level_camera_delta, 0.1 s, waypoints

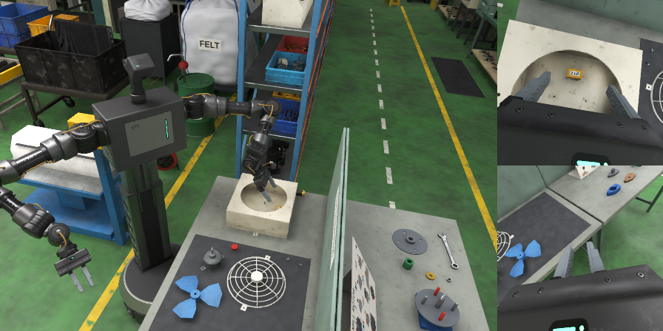R -526 1124 769, 55 57 -61, -74 0 -67, 26. L 168 1216 1410, 54 83 -15, -27 0 -96, 106. Base. Camera 1363, 2 60 80, 100 -4 0

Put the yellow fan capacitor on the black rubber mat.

R500502500500499500500 L505500505499496498500 B500500500
